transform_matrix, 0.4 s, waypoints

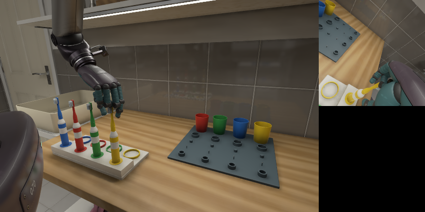R 311 252 188, 1 -3 -100, 50 -87 3, 24, tips 15 21 125, 16 73 126, 5 46 75, -10 40 66, -22 39 59. Base. Camera 196 -241 351, 46 84 -29, 87 -49 -3
matrix: 0.866 0.500 0.011 0.311 0.500 -0.866 -0.026 0.252 -0.004 0.028 -1.000 0.188; gripper: 0.024; thumb: 0.015 0.021 0.125; index: 0.016 0.073 0.126; middle: 0.005 0.046 0.075; ring: -0.010 0.040 0.066; little: -0.022 0.039 0.059
base: 0.000 0.000 0.000

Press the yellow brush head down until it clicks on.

matrix: 0.865 0.501 -0.004 0.310 0.501 -0.865 0.002 0.252 -0.002 -0.004 -1.000 0.182; thumb: 0.015 0.020 0.124; index: 0.015 0.073 0.125; middle: 0.006 0.048 0.089; little: -0.021 0.039 0.059
